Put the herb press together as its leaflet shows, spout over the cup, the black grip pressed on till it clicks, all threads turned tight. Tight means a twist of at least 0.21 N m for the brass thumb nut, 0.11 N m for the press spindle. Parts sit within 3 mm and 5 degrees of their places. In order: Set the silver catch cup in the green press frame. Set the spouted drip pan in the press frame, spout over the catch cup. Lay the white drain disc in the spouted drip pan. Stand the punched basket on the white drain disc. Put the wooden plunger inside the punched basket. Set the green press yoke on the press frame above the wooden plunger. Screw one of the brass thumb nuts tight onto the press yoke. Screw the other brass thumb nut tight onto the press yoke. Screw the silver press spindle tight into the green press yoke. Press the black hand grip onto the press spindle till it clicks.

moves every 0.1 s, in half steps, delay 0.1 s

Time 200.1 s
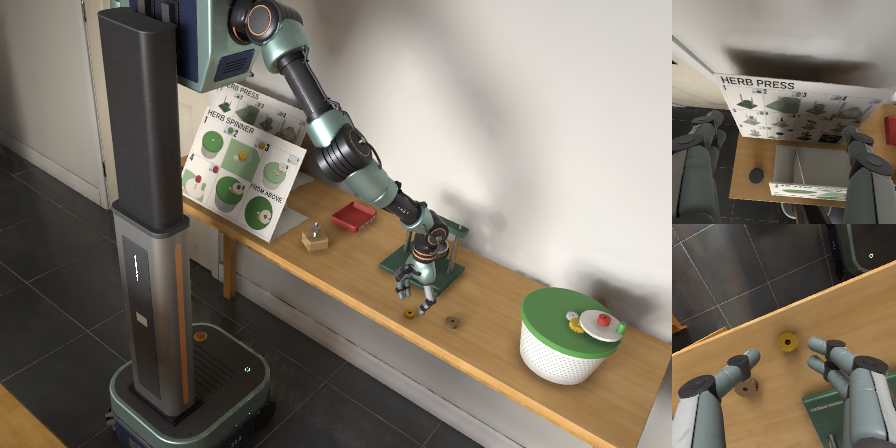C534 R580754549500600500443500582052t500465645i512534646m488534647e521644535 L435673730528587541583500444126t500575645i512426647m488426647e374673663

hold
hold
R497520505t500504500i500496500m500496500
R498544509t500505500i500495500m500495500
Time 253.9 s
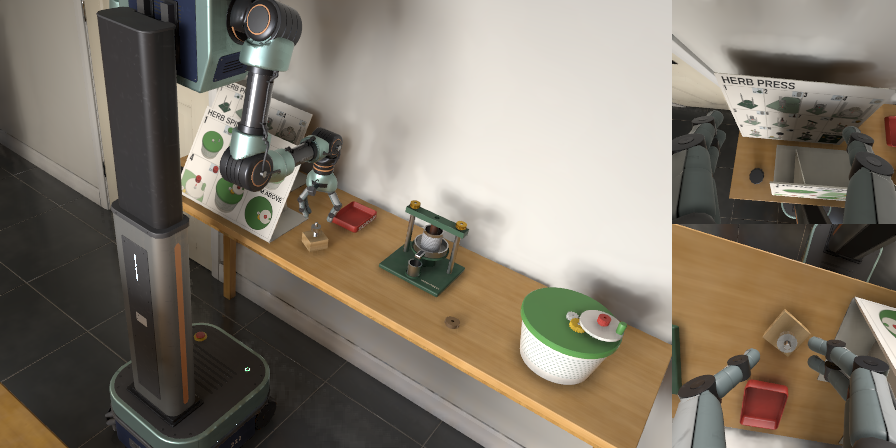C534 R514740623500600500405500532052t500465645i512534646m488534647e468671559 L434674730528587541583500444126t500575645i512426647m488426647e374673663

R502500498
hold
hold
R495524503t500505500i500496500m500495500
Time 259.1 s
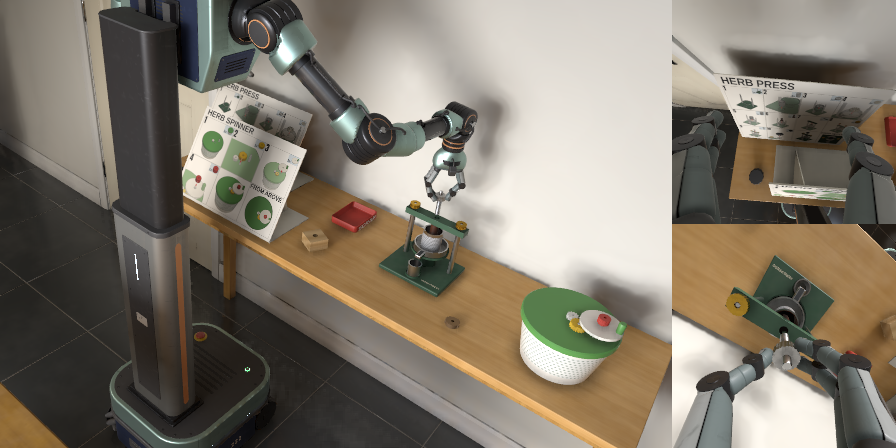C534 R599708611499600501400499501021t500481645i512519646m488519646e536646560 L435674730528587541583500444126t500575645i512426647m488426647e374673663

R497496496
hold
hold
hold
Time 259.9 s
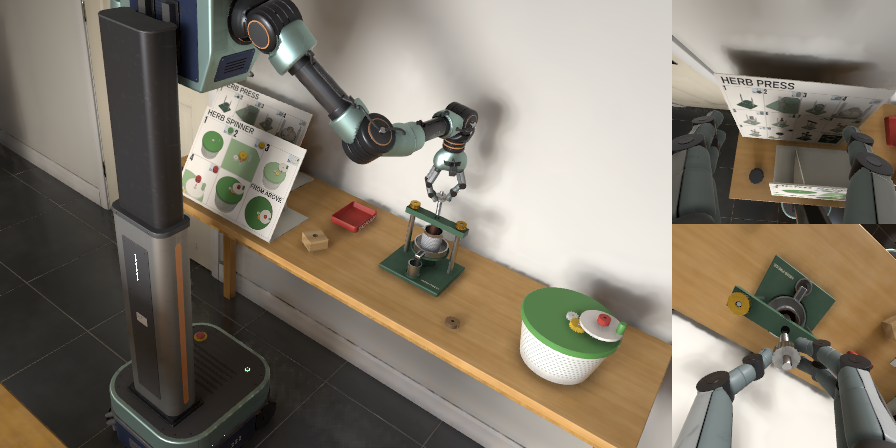C534 R599708612500600500400500501021t500481645i512519646m488519646e536647562 L435673730528587541583500444126t500575645i512426647m488426647e374673663

R495496497
R495498493498502500500
R494500491
R494502491
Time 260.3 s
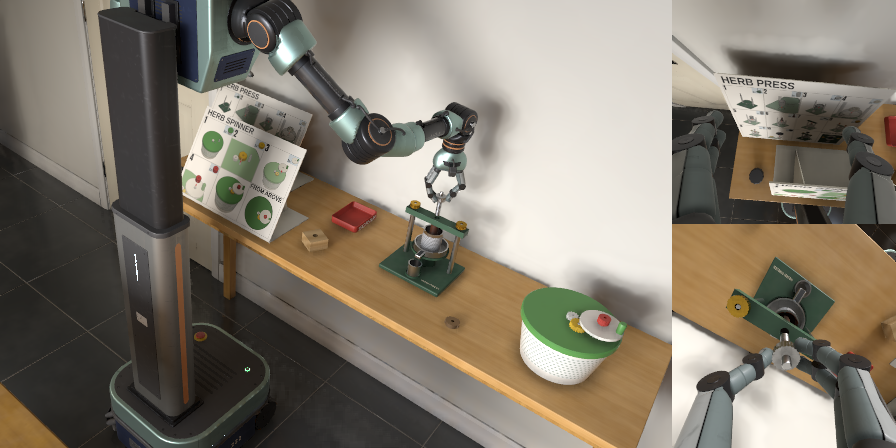C534 R598709611500600500400500502022t500481646i512519646m488519646e536647561 L435673730528587541583500444126t500575645i512426647m488426647e374673663

R495504493
R495506495
R495508497
R496508499
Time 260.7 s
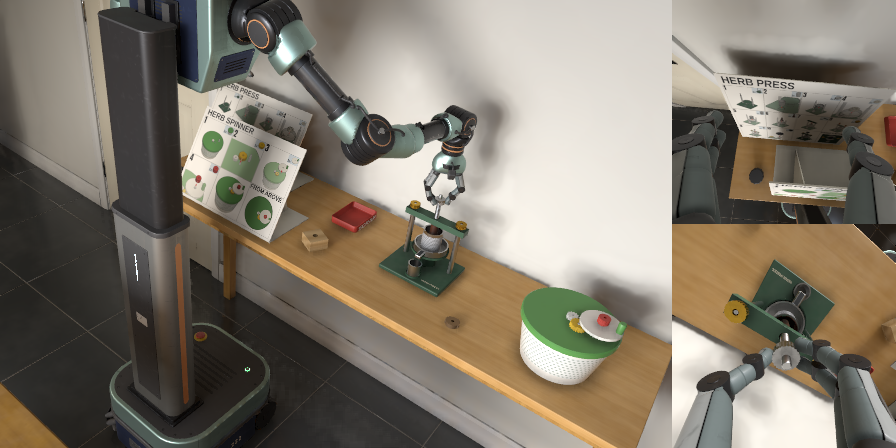C534 R598710609500600500400500502021t500481646i512519646m488519646e535647560 L435673730528587541583500444126t500575645i512426647m488426647e374673663

R496506501
R496494499500500500500
hold
R496496501
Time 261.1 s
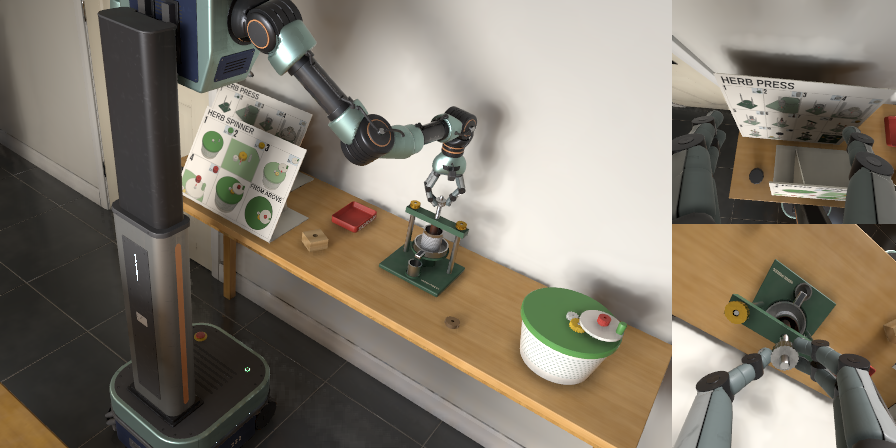C534 R598711609500600500400500502022t500479646i512518646m488518646e535647561 L435673730528587541583500444126t500575645i512426647m488426647e374673663

hold
hold
hold
R494496501500546502500t500515494i500493498m500489496
R494496501500592502500t500524489i500486495m500482492
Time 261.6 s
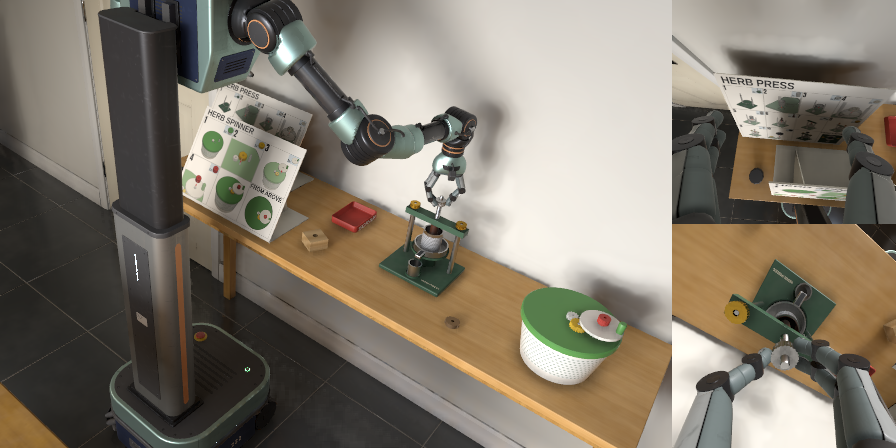C534 R598711609500600500400500502021t500479646i512518646m488518646e535647561 L435673730528587541583500444126t500575645i512426647m488426647e374673663

R494496501500612500500t500530485i500481493m500477490
R494496501500616500500i500481492
R494496501500616500500t500530485m500477490
R494496501500616500500
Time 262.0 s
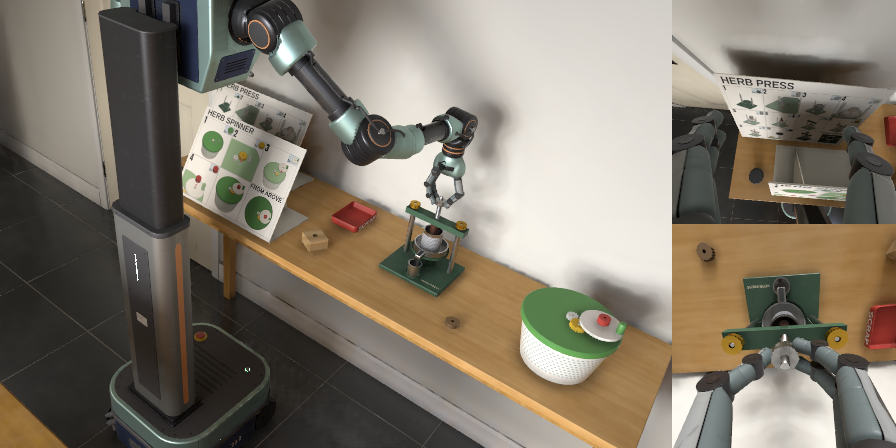C534 R598711609499600500427500569020t500480646i512517646m488517646e535647561 L435673730528587541583500444126t500575645i512426647m488426647e374673663

R494496501500616498500
R494496501500618500500
R496496501502614500500
R496496503500618500500
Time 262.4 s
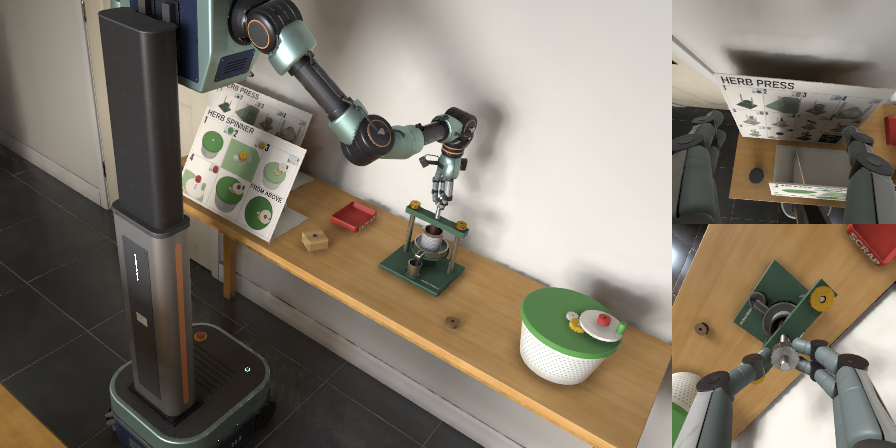C534 R598711609500600500501500600020t500480646i512517646m488517646e535647560 L435673730528587541583500444126t500575645i512426647m488426647e374673663

R496496503500616500500
R496496501500616500500
R496496501500616500500
R496496501500616500500
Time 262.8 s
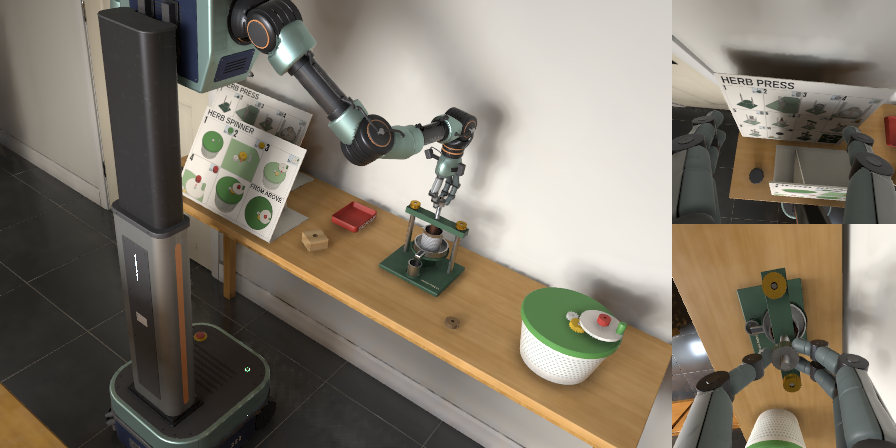C534 R598711609500600500576500565020t500481645i512517646m488517646e535647560 L435673730528587541583500444126t500575645i512426647m488426647e374673663

R498496500500616500500
R498496500500614500500
R496496501500616500500
R496496499500616500500
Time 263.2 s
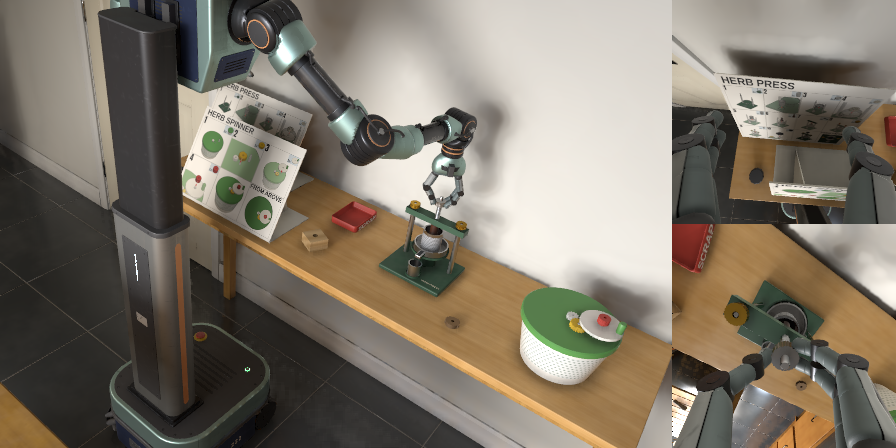C534 R598711609500600500599500487020t500481645i512517646m488517646e535647560 L435673730528587541583500444126t500575645i512426647m488426647e374673663

R498496498500616500500
R496496499498616500500
R496496499498616500500
R496496499500614500500
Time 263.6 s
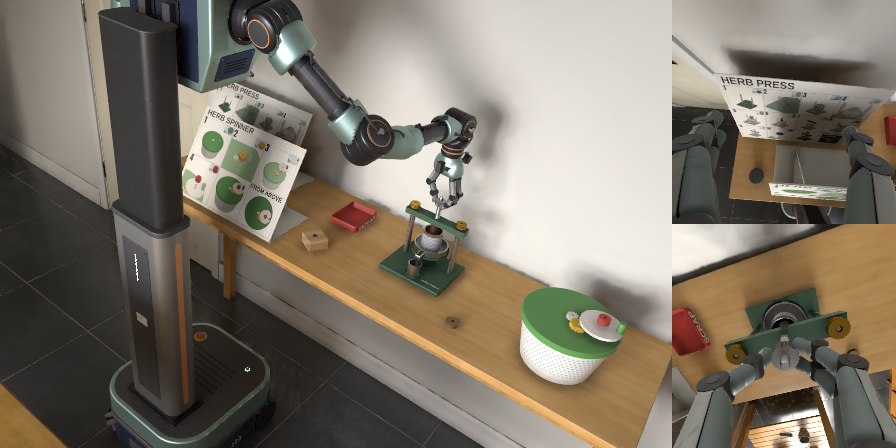C534 R598712610500600500556500417020t500481645i512517646m488518646e535647561 L435673730528587541583500444126t500575645i512426647m488426647e374673663

R496496499500616500500
R495496497500618500500
R494496499500612500500
R494496499500576500500
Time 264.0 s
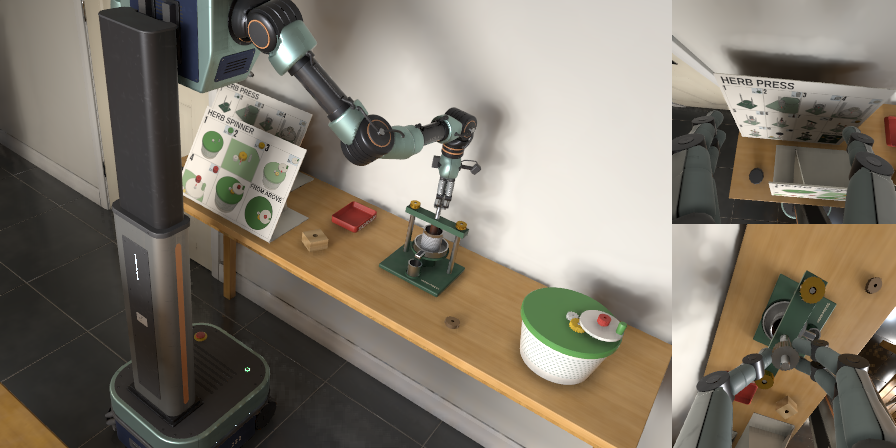C534 R598712610500600500476500403020t500481645i512517646m488517646e535647561 L435673730528587541583500444126t500575645i512426647m488426647e374673663

R494496499500534500500
hold
hold
R496496499500500500500
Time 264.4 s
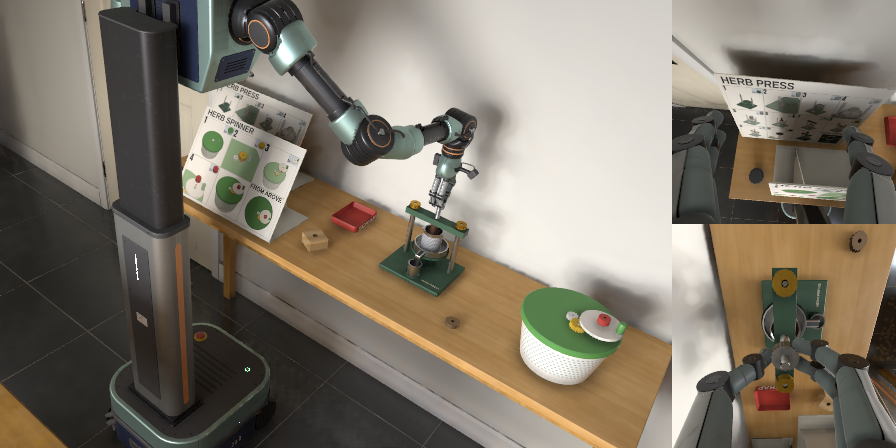C534 R598712609500600500444500417020t500481645i512517646m488518646e535647561 L435673730528587541583500444126t500575645i512426647m488426647e374673663

hold
hold
hold
R496496499500500500500
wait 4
R494496499500494500500t500517493i500490497m500487495
R494496499500490500500t500502500i500499500m500499500
R494496499500490500500t500499500i500501500m500501500
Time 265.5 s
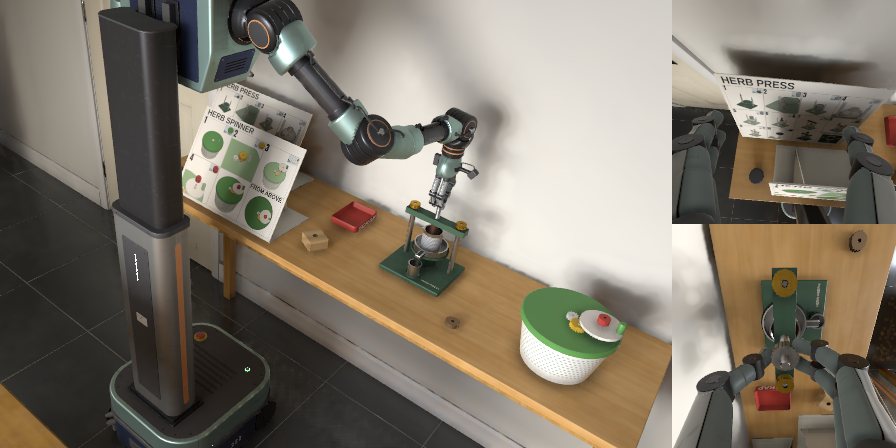C534 R598712609500600500445499417020t500480646i512517646m488518646e535647561 L435673730528587541583500444126t500575645i512426647m488426647e374673663

R494496499500482500500t500498500i500502500m500503500
R494498499500446500500t500497500i500503500m500504500
R496498499502408500500t500496499i500505500m500505500
R498498498502390500500t500496499i500506500
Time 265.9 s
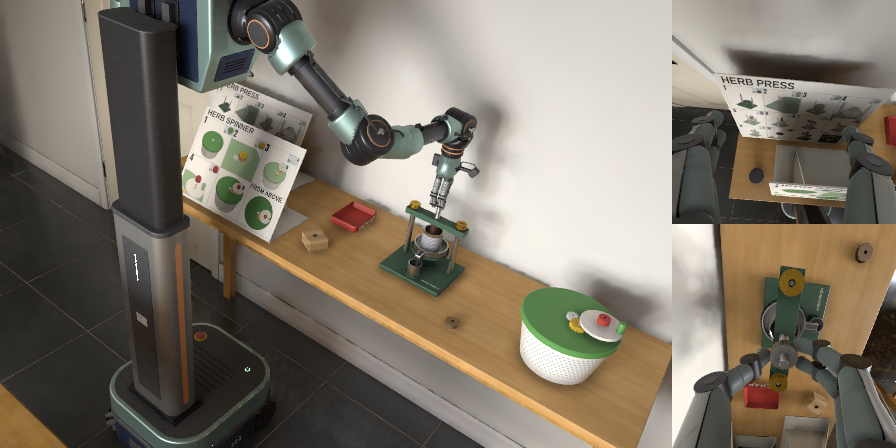C534 R598712609500600499462499407026t500477646i512520646m488520646e535647561 L435673730528587541583500444126t500575645i512426647m488426647e374673663

R498496498500386498500t500498499i500504500m500503500
R498496500500384498500
R498498500500384500500
R498498500500384500500
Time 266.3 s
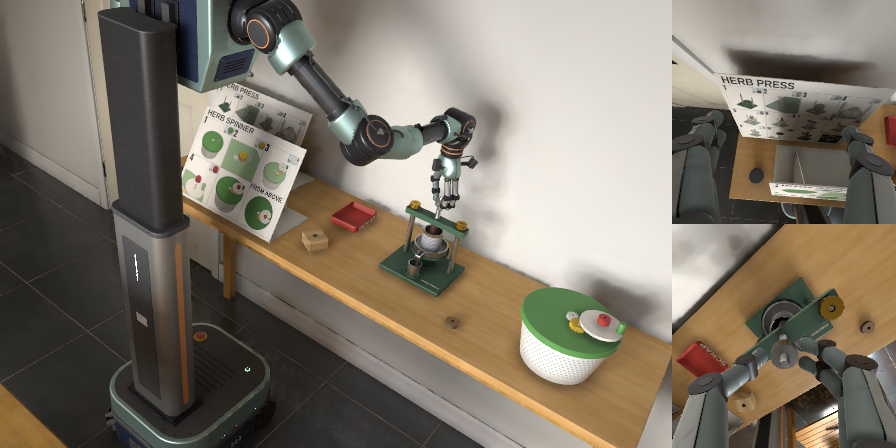C534 R598712609500600500542500409034t500474645i512525646m488524646e535647560 L435673730528587541583500444126t500575645i512426647m488426647e374673663

R496498499500386500500
R496496499500384500500
R498496498500386500500
R498496498500386500500
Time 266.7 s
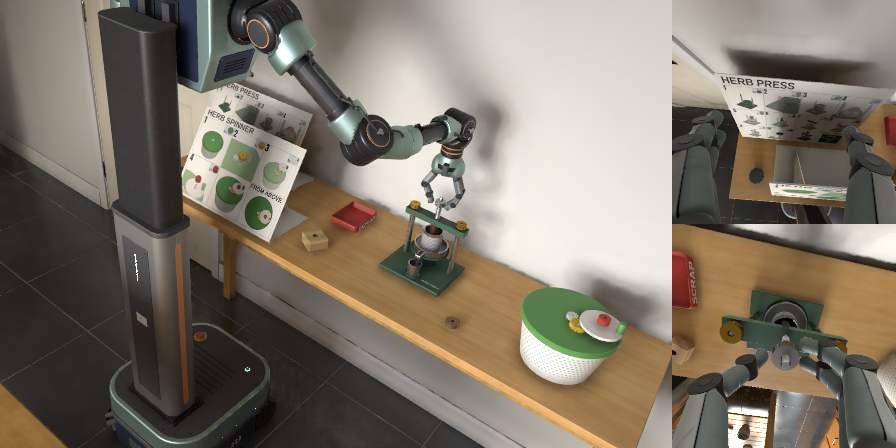C534 R598712609500600500596500471034t500474645i512525646m488524646e535647561 L435673730528587541583500444126t500575645i512426647m488426647e374673663

R498498498500384500500
R498498500502386500500
R498498500502384500500
R498496498500384500500
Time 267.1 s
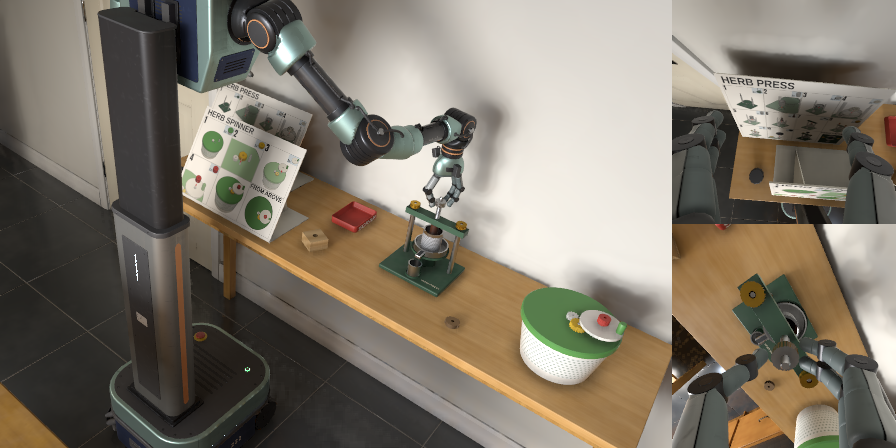C534 R598712609500600500591500542034t500474645i512525646m488524646e535647561 L435673730528587541583500444126t500575645i512426647m488426647e374673663

R498496498500386498500
R496498501500384498500
R496498499500382500500
R496498499500384500500
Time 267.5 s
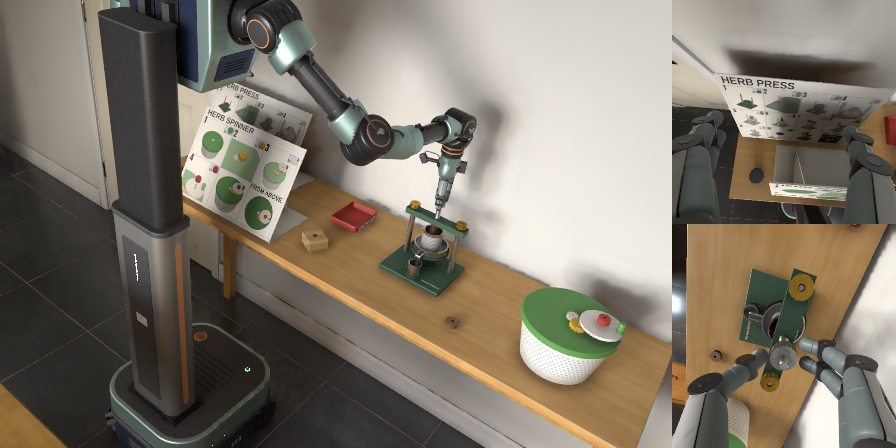C534 R598712609500600500518500598034t500474645i512525646m488524646e535647560 L435673730528587541583500444126t500575645i512426647m488426647e374673663

R498496498500384500500
R498496500500386500500
R498498500500384500500
R498498500500384498500
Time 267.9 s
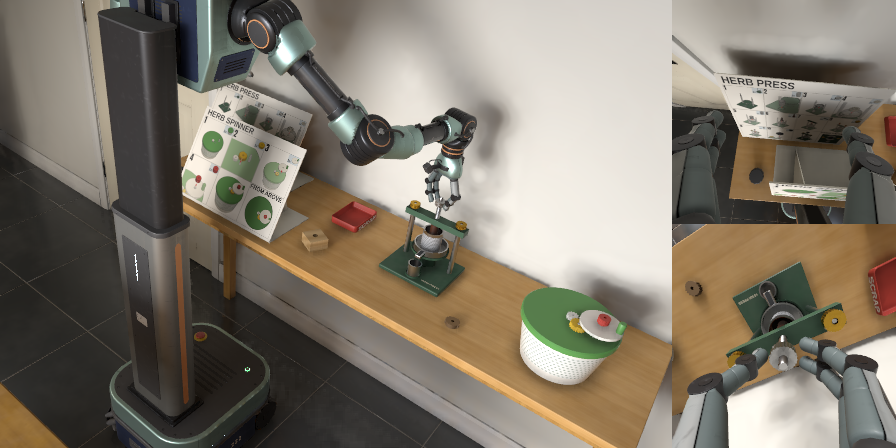C534 R598712609499600500448500585034t500474645i512525646m488524646e535647561 L435673730528587541583500444126t500575645i512426647m488426647e374673663

R498498498500386498500
R496496499500384500500
R496496499500386500500
R498496500500386500500
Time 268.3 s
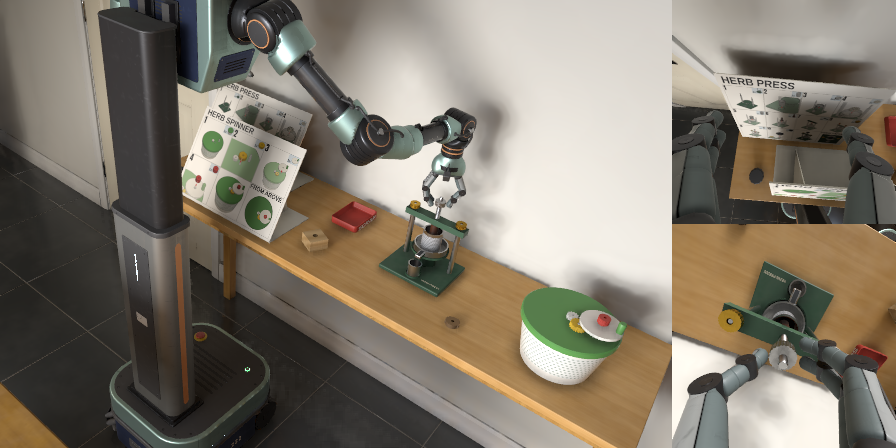C534 R598712609500600500402500518034t500474645i512525646m488524646e535647561 L435673730528587541583500444126t500575645i512426647m488426647e374673663

R498498498500416500500
R498498498500460500500
hold
hold
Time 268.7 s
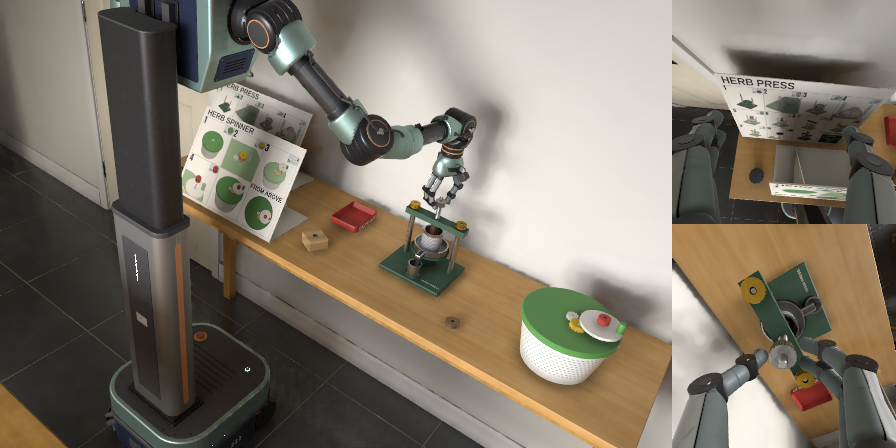C534 R598712609500600499412499453034t500474645i512525646m488524646e535647561 L435673730528587541583500444126t500575645i512426647m488426647e374673663

hold
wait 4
R498496498502504500500t500504500i500496500m500496500
R498498498502508500500
R498498498500510500500t500504500
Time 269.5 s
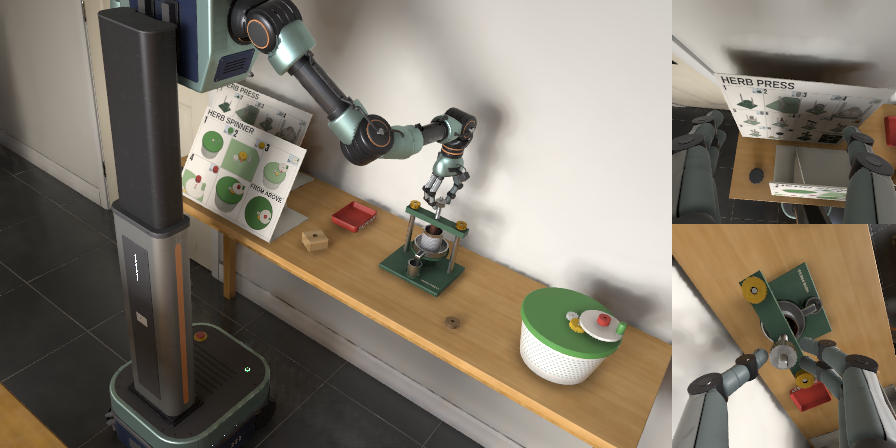C534 R598712609500600500412500452033t500474645i512524646m488524646e535647561 L435673730528587541583500444126t500575645i512426647m488426647e374673663

R498498500500510500500t500501500i500496500m500496500
R498498500500510500500t500499500i500496500m500496500
R498498500500516498500
R498496498500552498500i500496500m500496500
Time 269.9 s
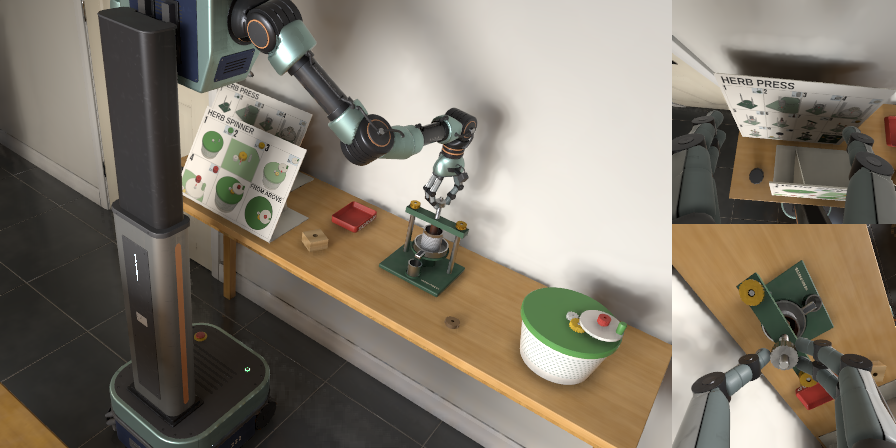C534 R598712609500600500409500459026t500477645i512520646m488519646e535647561 L435673730528587541583500444126t500575645i512426647m488426647e374673663

R498498498500590500500t500505499i500497499m500497499
R498498500500610500500t500517494i500489496m500489496
R498498502500616500500t500527488i500482492m500481492
R498498502502614500500t500528487i500480491m500478490
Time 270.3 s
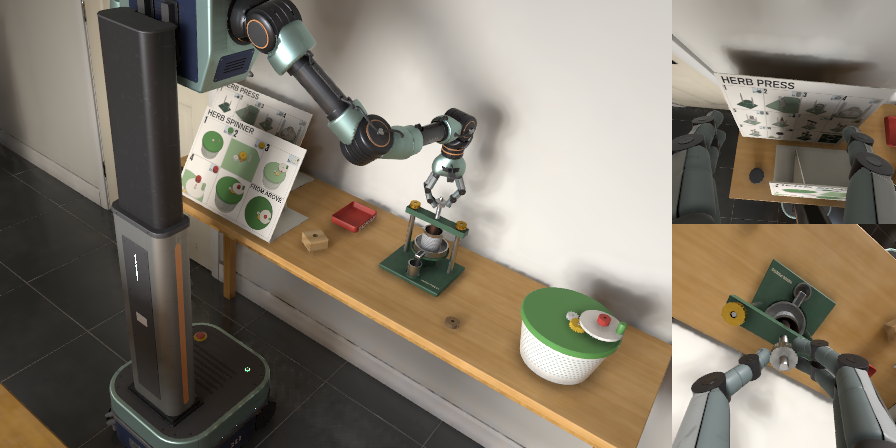C534 R598712609500600500401500514022t500478645i512517646m488518646e535647561 L434673730528587541583500444126t500575645i512426647m488426647e374673663

R498496500502614500500i500479491m500477490
R498496500500618500500
R498496502500620500500
R498496502500622500500
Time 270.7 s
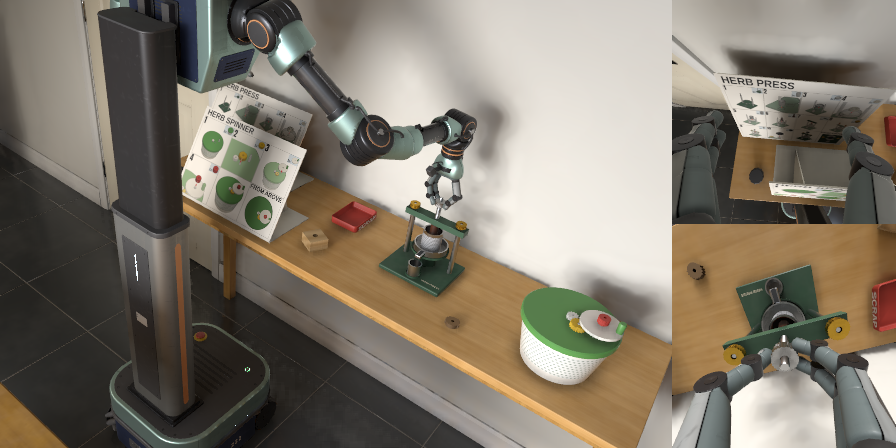C534 R598712609500600500443500582020t500480644i512516645m488518646e535647561 L435673730528587541583500444126t500575645i512426647m488426647e374673663

R498496500500620500500
R498496500500620500500
R500496500500622500500
R500496500500620500500
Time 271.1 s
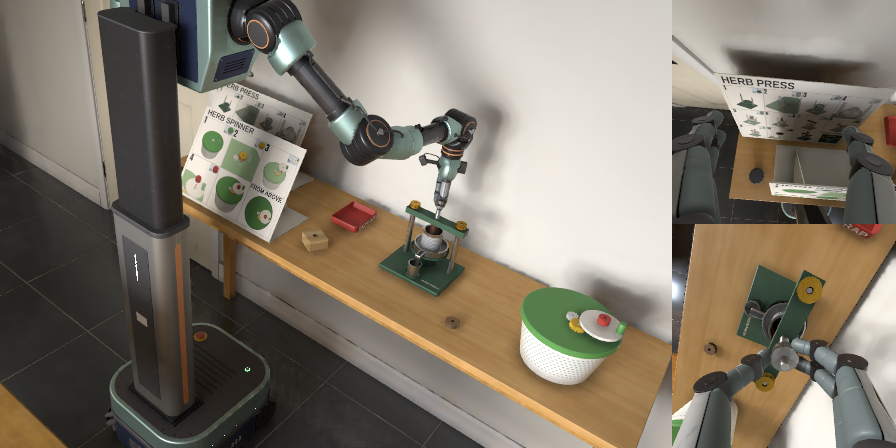C534 R598712609500600500528500596020t500480644i512516645m488517646e535647561 L435673730528587541583500444126t500575645i512426647m488426647e374673663

R500496500500620500500
R500496500498620500500
R500496500498618500500
R498496498500618500500
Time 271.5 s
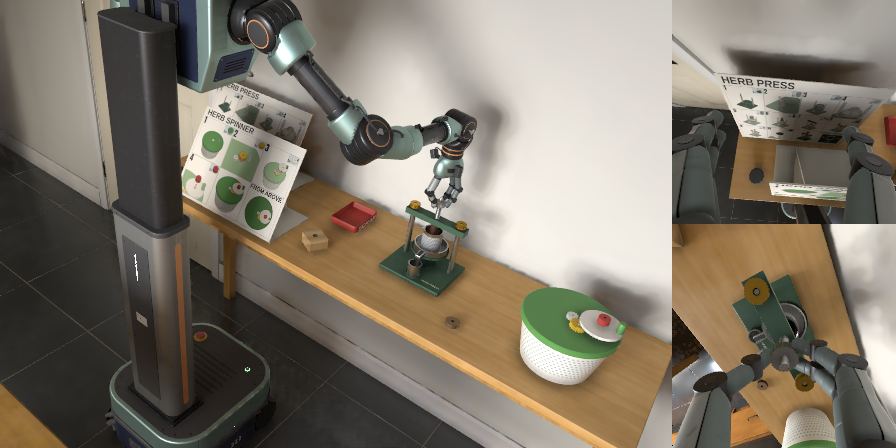C534 R598712609499600500591501542020t500480644i512516645m488517646e535648562 L435673730528587541583500444126t500575645i512426647m488426647e374673663

R498496498500614498500
R498496498500616500500
R498496498500616500500
R498496498500614500500
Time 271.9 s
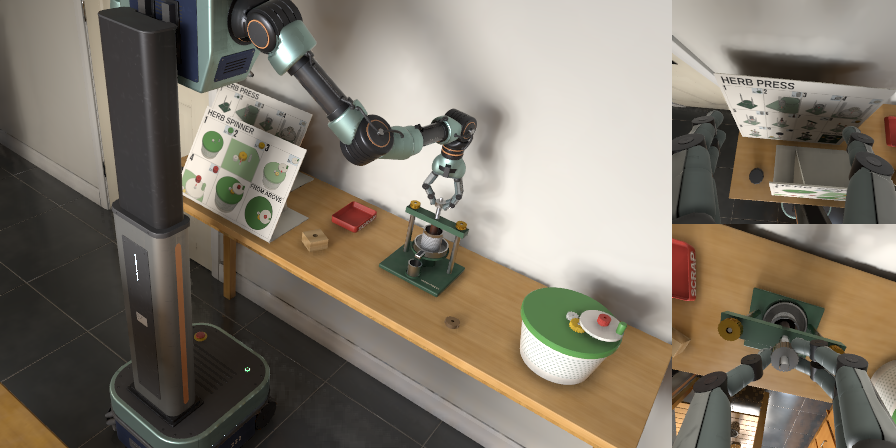C534 R598713610499600500591500459020t500480644i512516645m488517646e535647561 L435673730528587541583500444126t500575645i512426647m488426647e374673663

R498496498500614500500
R498496498500618500500
R496496499500614500500
R496496499500614500500
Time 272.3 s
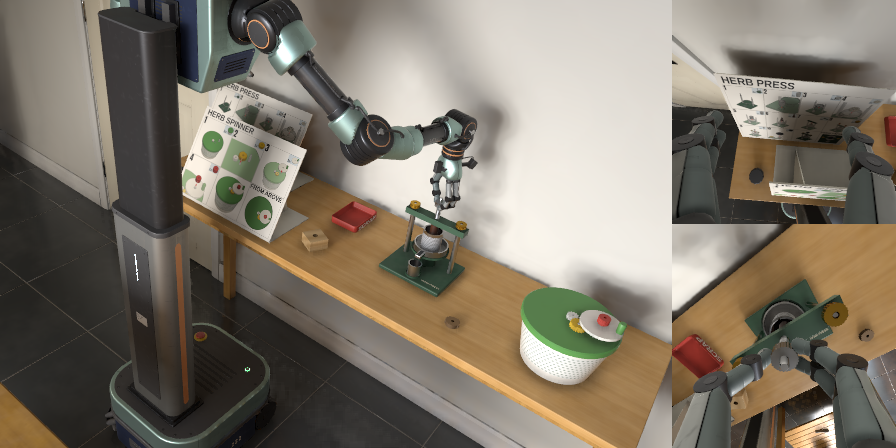C534 R598713609500600500531500405020t500480644i512516645m488517646e535647561 L435673730528587541583500444126t500575645i512426647m488426647e374673663

R496496499500616500500
R496496499500606500500
R496496501500562500500
R496496501500524500500
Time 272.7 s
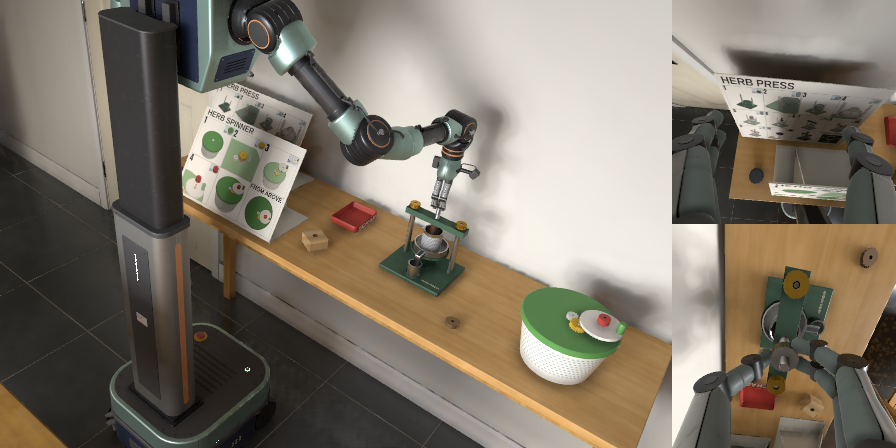C534 R598713609500600500453500412020t500480644i512516645m488517646e535647561 L435673730528587541583500444126t500575645i512426647m488426647e374673663

hold
hold
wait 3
R494494501
hold
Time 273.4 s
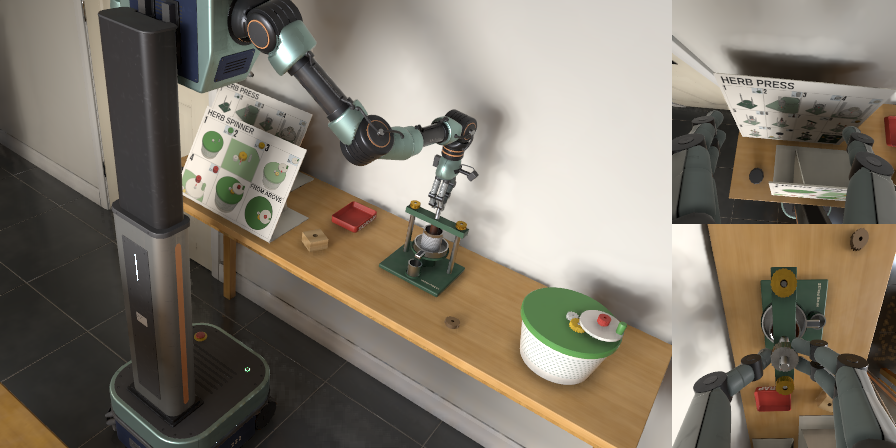C534 R598713609500600500444500417020t500480644i512516645m488517646e535648561 L435673730528587541583500444126t500575645i512426647m488426647e374673663

hold
hold
R494494501500496500500t500519492i500486495m500484494
R494494501500492500500t500506498i500496499m500495499
R494494501502490500500t500499500i500501500m500501500
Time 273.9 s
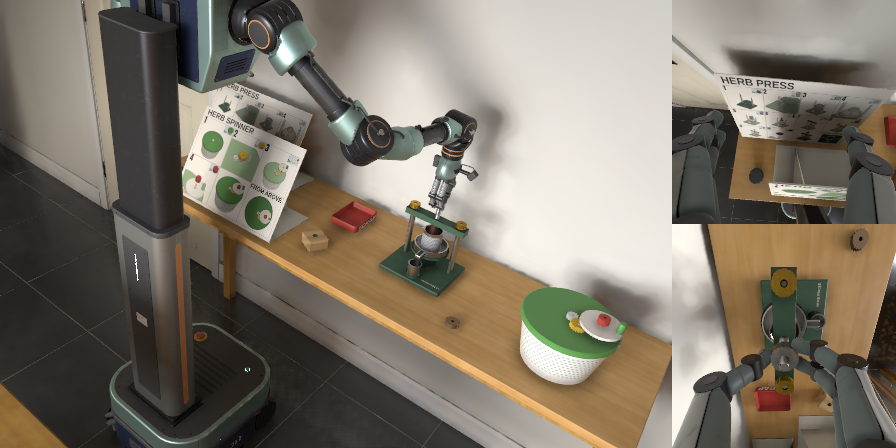C534 R598713609500600500444500417020t500480644i512516645m488517646e535648561 L435673730528587541583500444126t500575645i512426647m488426647e374673663

R494496501502484500500t500498500i500502500m500502500
R494496501500448500500t500497500i500503500m500503500
R496496501500408498500m500503500
R498498500500390498500t500498500
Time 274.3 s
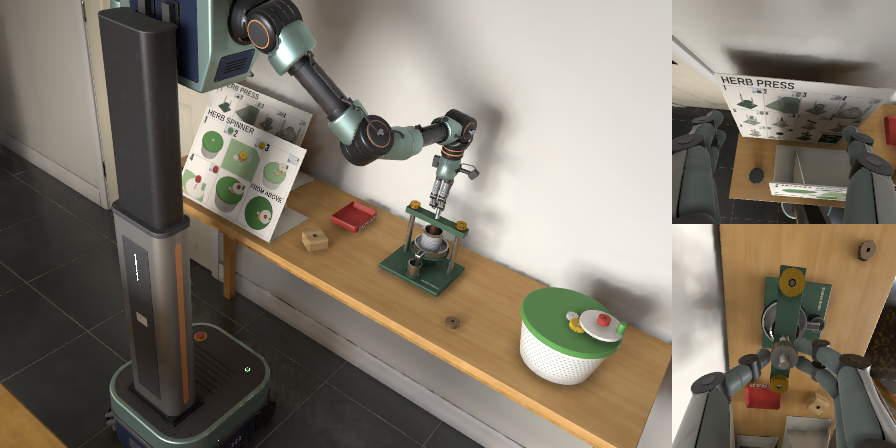C534 R598713609500600501454500411025t500477645i512519646m488519646e535647561 L435673730528587541583500444126t500575645i512426647m488426647e374673663

R498498498500386500500t500501500i500500499
R498498498500384500500t500501500
R498496498500384500500
R498496498500382500500
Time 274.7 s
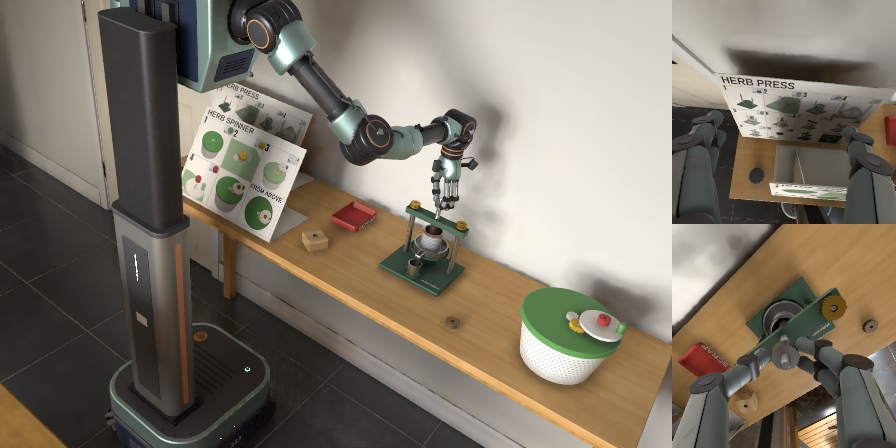C534 R598713610500600500531500405028t500476645i512521646m488522646e535647561 L435674730528587541583500444126t500575645i512426647m488426647e374673663

R498498500500386500500t500499500i500503501m500502500
R498498500500384500500t500498500
R496498499500384500500t500498501i500504501m500503500
R496496499500384500500t500498501
